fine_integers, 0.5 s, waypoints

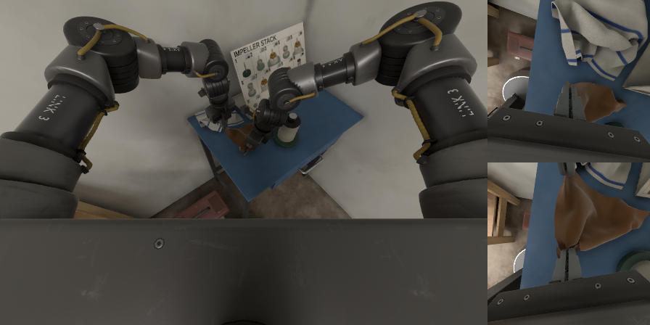R 496 -28 888, 14 26 -96, 87 -50 0, 3. L 594 84 885, 3 -3 -100, 65 -76 4, 3. Base. Head 0 62. Camera 115 0 1440, 47 0 -88, 0 -100 0
49563,-2790,88792,-25679,-14811,-3838,265,59423,8387,88540,29119,10742,243,252,0,0,0,-9,10807

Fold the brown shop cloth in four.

45648,-1202,96729,-27794,-11408,-4044,333,57305,9020,96460,28777,9826,386,347,3,0,-4,-4,10804
